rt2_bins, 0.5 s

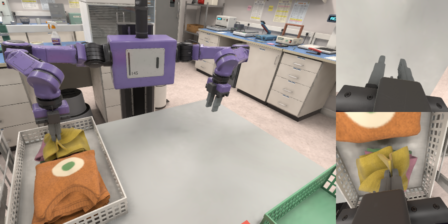R 452 -405 893, -1 -10 -99, 25 -96 10, 4. L 449 217 916, -7 -6 -100, -98 -16 8, 30. Base. Camera 1072 -246 1319, -80 32 -51, 35 94 5

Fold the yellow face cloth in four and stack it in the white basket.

0 128 128 128 127 128 128 255 128 128 128 128 128 128 174 128 128 128
